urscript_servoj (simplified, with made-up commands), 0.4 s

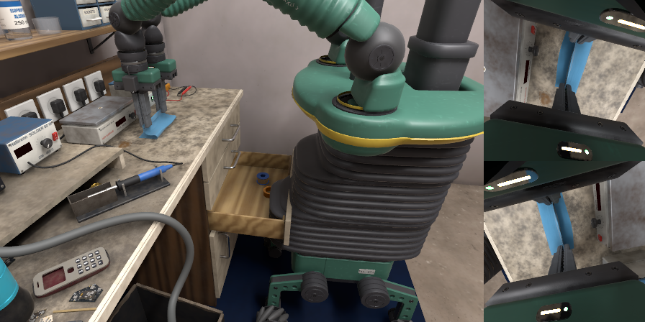R joints -5 59 34 58 -32 69 -51, 604 6 387, 2 0 -100, 100 -5 2, 3. L joints 1 51 18 68 -16 62 -75, 610 116 387, 1 1 -100, -100 5 -1, 2. Torso joints 508. Base. Camera 244 833 713, 12 -85 -52, -99 -12 -2
right: servoj([-0.0833, 1.0341, 0.6018, 1.0183, -0.5597, 1.2128, -0.8951])
right: rq_move(249)
left: servoj([0.0214, 0.8920, 0.3129, 1.1892, -0.2841, 1.0906, -1.3139])
left: rq_move(249)
set_torso([0.508])
set_base([0.000, 0.000, 0.0000])

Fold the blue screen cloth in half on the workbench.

right: servoj([-0.1038, 1.1317, 0.5845, 0.8983, -0.5711, 1.2138, -0.9383])
right: rq_move(205)
left: servoj([0.0038, 0.9916, 0.3035, 1.0842, -0.2940, 1.0843, -1.3226])
left: rq_move(203)
set_base([0.000, 0.000, -0.0001])
